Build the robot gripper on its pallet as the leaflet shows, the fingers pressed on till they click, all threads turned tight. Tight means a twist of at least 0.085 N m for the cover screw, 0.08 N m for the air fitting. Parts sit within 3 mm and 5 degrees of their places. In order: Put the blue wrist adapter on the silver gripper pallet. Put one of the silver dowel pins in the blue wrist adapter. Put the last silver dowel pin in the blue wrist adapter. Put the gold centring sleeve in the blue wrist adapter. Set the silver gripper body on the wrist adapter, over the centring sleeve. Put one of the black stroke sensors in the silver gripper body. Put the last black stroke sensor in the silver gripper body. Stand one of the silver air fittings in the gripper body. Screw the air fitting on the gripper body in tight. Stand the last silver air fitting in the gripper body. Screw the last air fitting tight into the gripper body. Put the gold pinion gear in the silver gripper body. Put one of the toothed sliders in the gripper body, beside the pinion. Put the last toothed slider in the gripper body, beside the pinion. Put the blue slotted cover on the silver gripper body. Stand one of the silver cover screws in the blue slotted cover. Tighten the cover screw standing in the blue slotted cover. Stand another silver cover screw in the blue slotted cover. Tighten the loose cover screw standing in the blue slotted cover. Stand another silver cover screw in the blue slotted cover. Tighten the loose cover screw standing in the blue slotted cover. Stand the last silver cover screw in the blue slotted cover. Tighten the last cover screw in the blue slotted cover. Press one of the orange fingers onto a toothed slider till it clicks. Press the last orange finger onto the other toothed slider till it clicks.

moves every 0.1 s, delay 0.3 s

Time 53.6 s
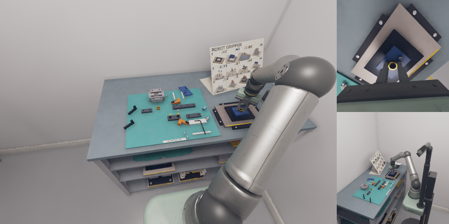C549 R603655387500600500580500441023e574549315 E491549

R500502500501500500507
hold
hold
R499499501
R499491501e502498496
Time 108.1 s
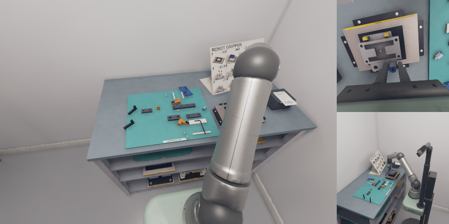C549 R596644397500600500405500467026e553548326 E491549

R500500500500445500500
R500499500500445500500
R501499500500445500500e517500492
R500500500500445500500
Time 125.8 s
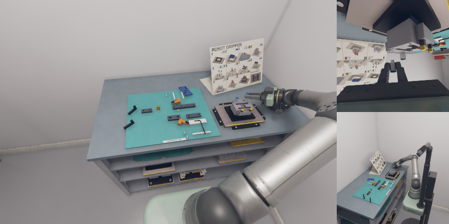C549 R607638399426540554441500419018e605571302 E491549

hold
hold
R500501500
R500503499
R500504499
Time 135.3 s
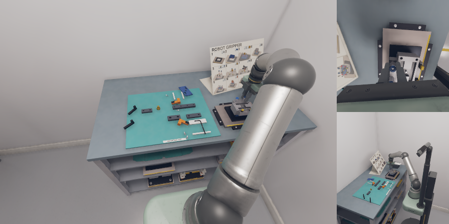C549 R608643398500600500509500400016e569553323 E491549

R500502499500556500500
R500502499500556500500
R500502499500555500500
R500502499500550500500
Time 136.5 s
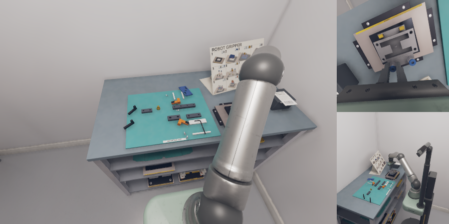C549 R608643398500600500401500513016e558554329 E491549

hold
R500500500500496500500
R500500500500481500500e507498495
R500499500500465500500
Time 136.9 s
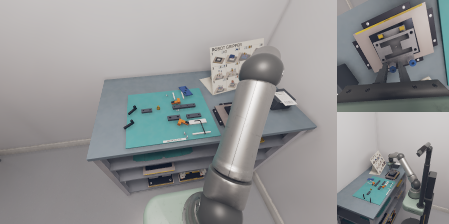C549 R608644398500600500401500512026e558554329 E491549

R500499500500453500500
R499500500500445500500
R500500500500442500500
R501500500500442500500
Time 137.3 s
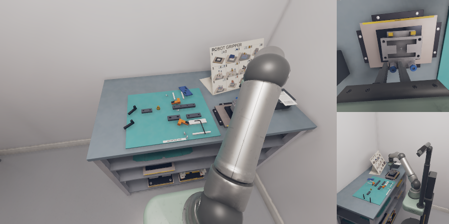C549 R608644398500600500406500466026e562553327 E491549

R500500500500443500500
R500500500500442500500e515501492
R500500500500442500500
R500500500499443500500
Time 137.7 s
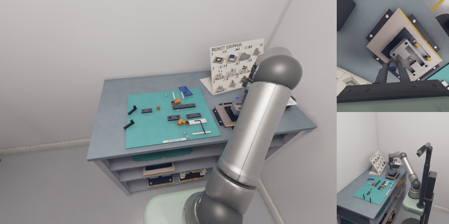C549 R608644398500600500467500406026e567553324 E491549

R499500500499443500500
R500500500500442500500
R500500500500442500500e516503492
R500500500500443500500
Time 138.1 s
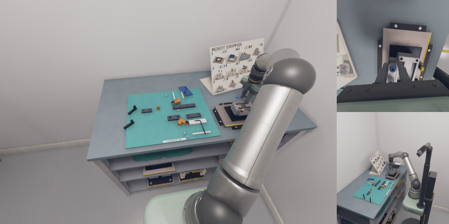C549 R608643398500600500552500415026e573553321 E491549

R501500500500443500500
R500500500500442500500
R500500500499442500500
R500500500499442500500
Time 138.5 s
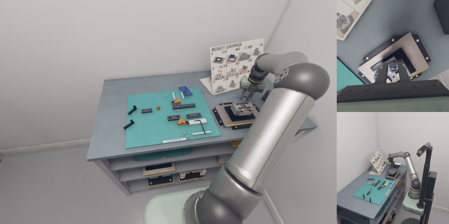C549 R608644398500600500600500497026e579555318 E491549

R500500500500442500500e515507493
R500500500500443500500
R500500500500443500500
R499500500500443500500
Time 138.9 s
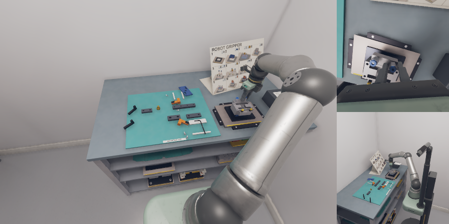C549 R608643398500600500573500568026e585557315 E491549

R500500499500447500500
R501500500500453500500
R500500501500466500500e510507497
R500501500500479500492
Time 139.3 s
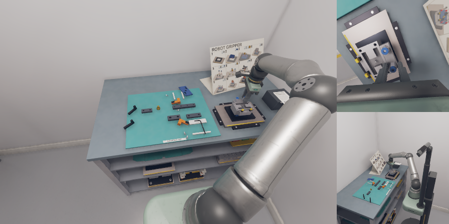C549 R608643398500600500497500600026e590560313 E491549

R500500500500490500500
R500500500500498500493
hold
R500500500500503500500
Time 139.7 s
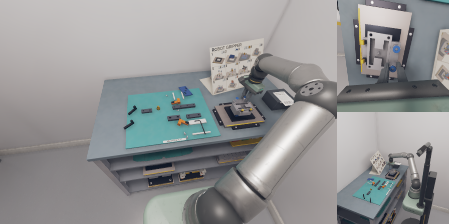C549 R608644398500600500461500592016e593562312 E491549

R500500500500518500500
R500500500500536500493
R500501500500547500500
R500501500500552500500
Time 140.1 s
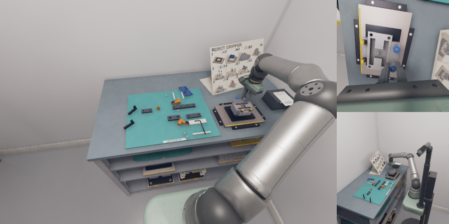C549 R608644398500600500473500596016e592562312 E491549

R500501500500553500500
R500501500500554500500e490495504
R500501500500554500500
R500501500500554500500
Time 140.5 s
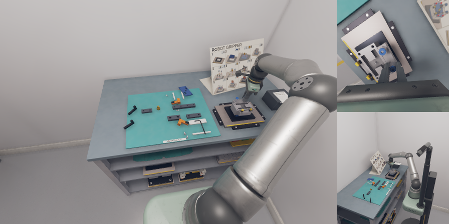C549 R608644398500600500556500583016e586558315 E491549

R500501500500554500500
R500501500500554500500
R500501500500554500500
R500501500500554500500e490496504
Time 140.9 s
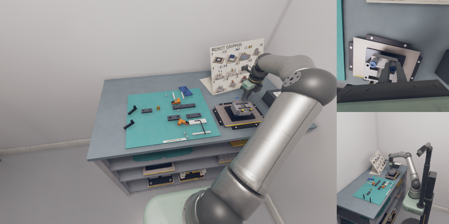C549 R608644398500600500597500525016e581556317 E491549

R500501500500555500500
R500501500500555500500
R500502500500554499500
R500502500500554500500
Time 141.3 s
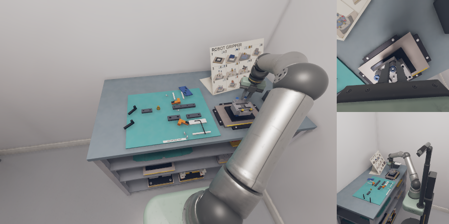C549 R608644398500600500584500445016e576554319 E491549

R500502500500554500500
R500502500500554500500e490499505
R500502500500554500500
R500502500500555500500
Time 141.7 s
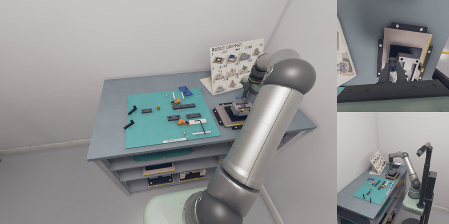C549 R608644398500600500516500401016e570553323 E491549

R500502500500555500500
R500502500500554500500
R500502500500554500500
R500502500500553500500e490502506
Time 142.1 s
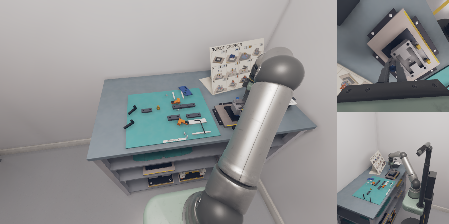C549 R608644398500600500429500429016e565553325 E491549

R500502500500549500500
R500502500500542500500
R500502500500525500500
hold
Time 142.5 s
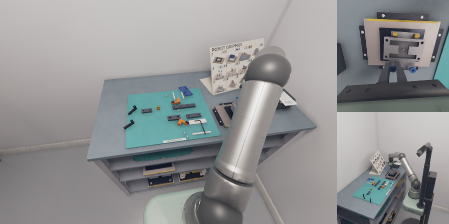C549 R608644398500600500400500498016e560553328 E491549

R500502500500501500500
hold
R500502500500499500510
hold
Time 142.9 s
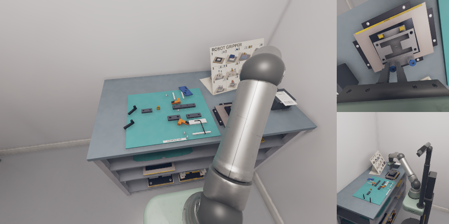C549 R608644398500600500401500513016e558554329 E491549

R500500500500497500500
R500499500500482500500
R500500500500464500500
R500500500500453500500
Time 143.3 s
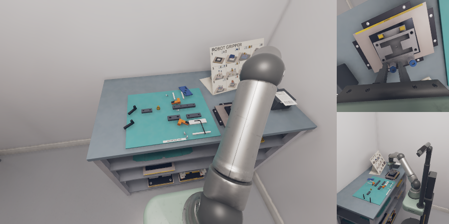C549 R608644398500600500401500512026e559554329 E491549

R500500500500447500500e514498492
R500500500500445500500
R501500500500445500500
R500500500500445500500
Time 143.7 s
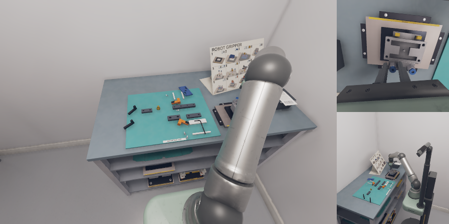C549 R608644398500600500415500448026e563553326 E491549

R500500500500445500500
R499500500500445500500
R499500500500445500500e515502492
R500500500499445500500
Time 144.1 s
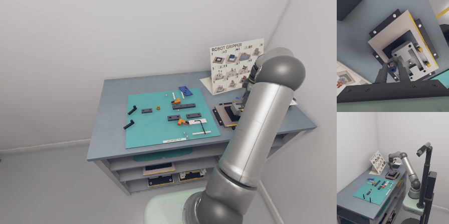C549 R608644398500600500483500401026e568553323 E491549

R501500500499445500500
R500500501500445500500
R500500500500445500500
R500500500500445500500
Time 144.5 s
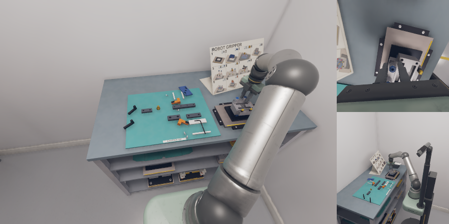C549 R608644398500600500562500422026e574554320 E491549

R500500500500445500500e515504493
R500500499500445500500
R500500500500446500500
R500500501500449500500
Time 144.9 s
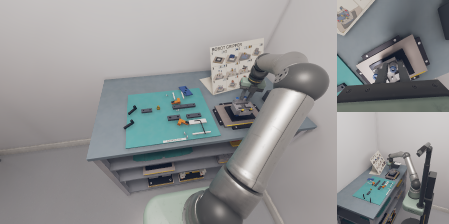C549 R608644398500600500600500505026e579555318 E491549

R500499500500454500500
R500500499500466500500
R500500500500479500492
R500500501500490500500
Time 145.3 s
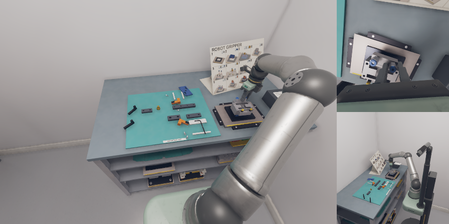C549 R608644398500600500575500566026e584557315 E491549

R500500500500497500492
R500500500500500500492
hold
hold
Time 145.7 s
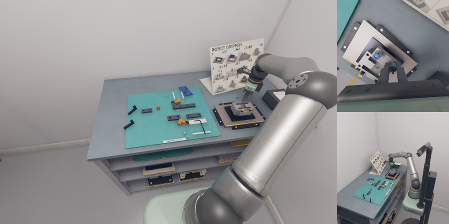C549 R608644398500600500560500580016e585558315 E491549

R500500500500504500493
R500500500500519500500
R500500500500535500500e495497503
R500501500500548500500
R500501500500555500500
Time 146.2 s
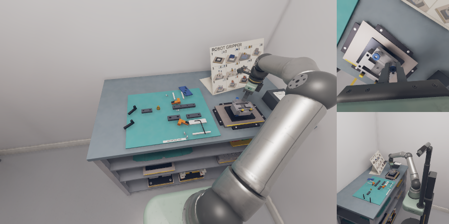C549 R608644398500600500575500566016e585557315 E491549

R500501500500557500500
R500501500500557500500
R500501500500557500500
R500501500500557500500e490498505
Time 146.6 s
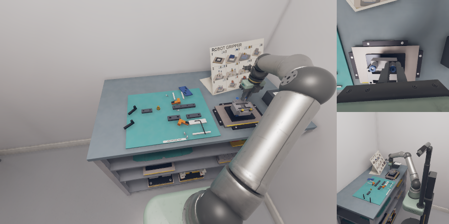C549 R608644398500600500599500489016e580555318 E491549

R500501500500558500500
R500501500500558500500
R500501500500557500500
R500501500500557500500
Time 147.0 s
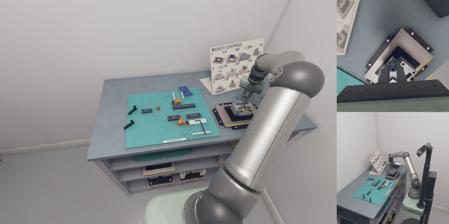C549 R608644398500600500564500423016e574554320 E491549

R500501500500558500500
R500501500501558500500
R500501500500557500500e489499505
R500501500500557500500
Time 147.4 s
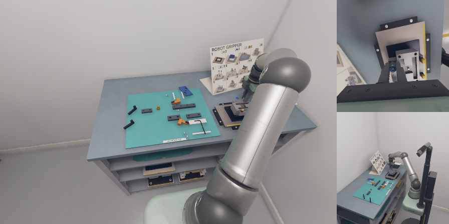C549 R608644398500600500470500405016e568553324 E491549

R500501500500558500500
R500501500500557500500
R500501500500551500500
R500501500500543500500
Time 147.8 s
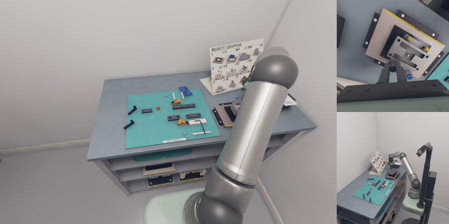C549 R608644398500600500412500452016e563553327 E491549

R500501500500525500500
R500501500500508500500
hold
hold
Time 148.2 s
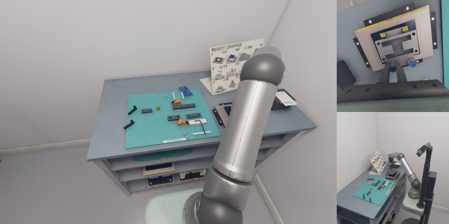C549 R608644398500600500401500513016e558554329 E491549

R500501500500499500510
hold
hold
hold
R500500500500490500500
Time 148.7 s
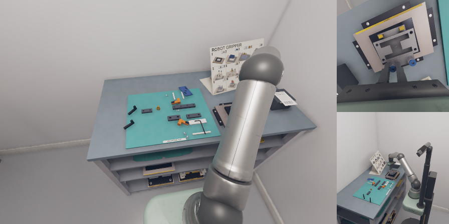C549 R608644398500600500401500513026e558554330 E491549

R500500500500473500500e509498494
R500499500500458500500
R500499500500449500500
R500500500500446500500
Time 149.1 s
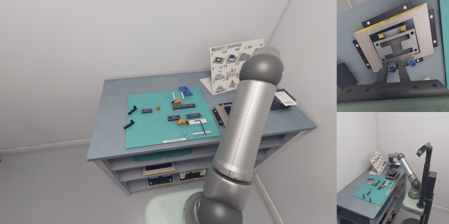C549 R608645398500600500400500494026e560554328 E491549

R500500500500446500500
R500500500500445500500
R500500500500445500500
R500500500500445500500e515501492
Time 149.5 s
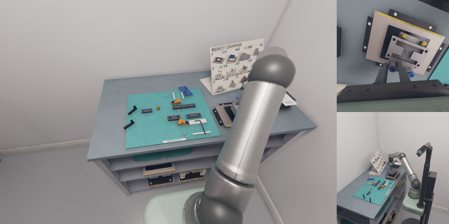C549 R608644398500600500428500431026e565553325 E491549

R500500500500445500500
R500500500500445500500
R500500500499445500500
R500500499499445500500
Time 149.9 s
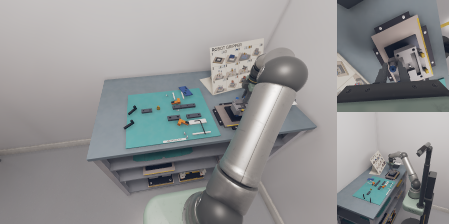C549 R608644398500600500504500400026e570553322 E491549

R500500500500445500500
R500500500500445500500e515504492
R500500500500445500500
R501500500500446500500
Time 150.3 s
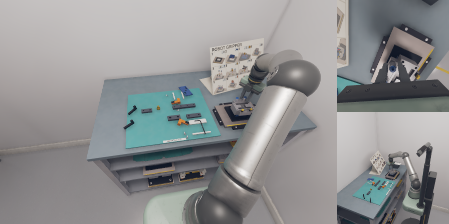C549 R608644398500600500584500445026e575554320 E491549

R500500500500445500500
R500500500500447500500
R500500500500450500500
R500500500500460500500
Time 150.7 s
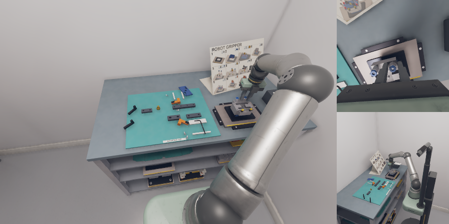C549 R608644398500600500597500526026e582556316 E491549

R500500500500473500500
R500500500500485500492
hold
R500500500500499500492
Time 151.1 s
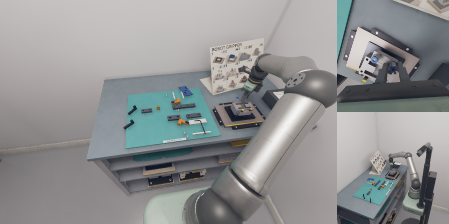C549 R608644398500600500568500574026e585557315 E491549

R500500500500500500492
hold
hold
R500500500500510500493e500500500
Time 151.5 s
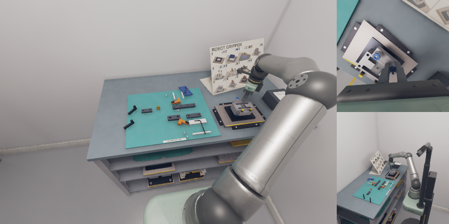C549 R608644398500600500561500580016e585558315 E491549

R500500500500528500500
R500500500500543500500
R500500500500552500500
R500501500500556500500
R500501500500557500500e489496506
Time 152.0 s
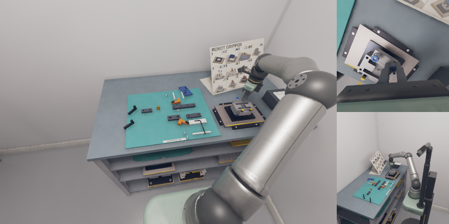C549 R608644398500600500586500551016e583557316 E491549

R500501500500557500500
R500501499500557500500
R500501500500558500500
R500501500500558500500
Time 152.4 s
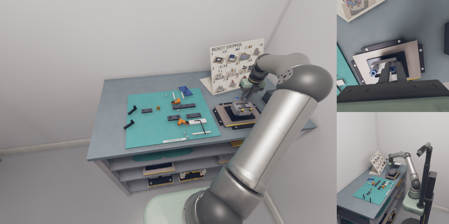C549 R608644398500600500595500468016e578555319 E491549

R500501500500557500500e489498506
R500501500500557500500
R500501500500557500500
R499501500500558500500
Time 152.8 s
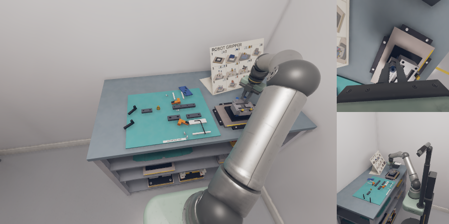C549 R608644398500600500545500411016e572553322 E491549

R499501500500558500500
R500501500500557500500
R500501500500557500500e490501505
R500501500500558500500
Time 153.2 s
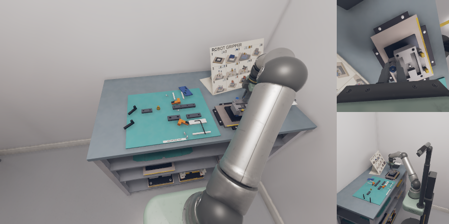C549 R608644398500600500450500414016e566553325 E491549

R500501500500555500500
R500501500500549500500
R499501499500535500493
R499501499500516500500
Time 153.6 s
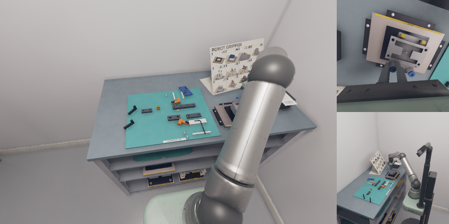C549 R608644398500600500402500481017e561554328 E491549

hold
R499501500500501500500
hold
hold
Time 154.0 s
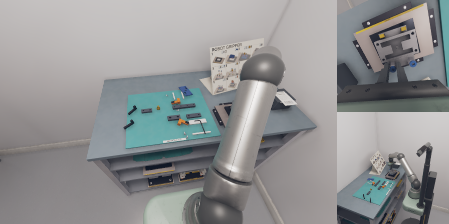C549 R608644398500600500401500513018e559554329 E491549

hold
R499501500500499500510
R499501500500499500506
hold
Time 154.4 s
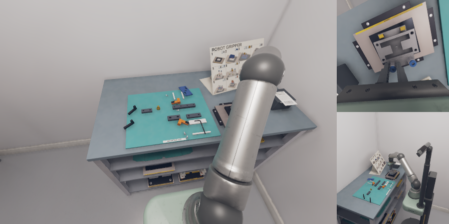C549 R608644398500600500401500513018e558554329 E491549

R501499500500500500500
R501494500
R500485500
R493478500500498500500
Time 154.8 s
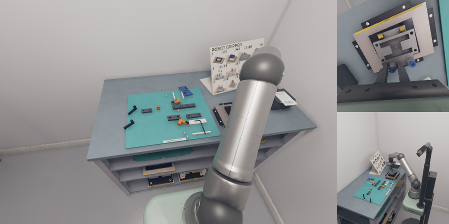C549 R608644398500600500401500513024e558554329 E491549

R482478500500494500500
R468482500500487500500
R456487500499480500500
R449492500499476500503e482482486
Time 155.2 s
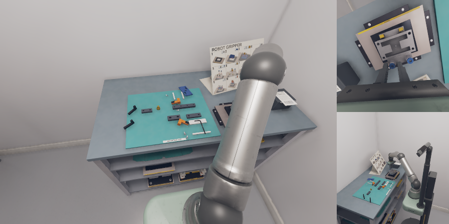C549 R605637398500600500401500511024e556550327 E491549

R447495500500474500500
R446496499500474500500
R446498499500474500500
R446498500500474501500
